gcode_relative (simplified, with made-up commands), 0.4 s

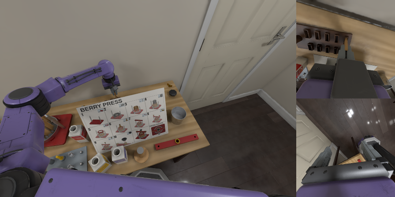R 450 -670 353, 0 0 -100, -100 6 0, 94. L 591 276 103, 0 0 -100, 44 -90 0, 8. Base. Head 6 54. Camera 123 7 722, 58 6 -81, 10 -100 0

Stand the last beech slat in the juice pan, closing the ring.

T2 G91 G1 X-25.9 Y40.3 Z72.3 A0.0 B-0.2 C3.1 S0.0
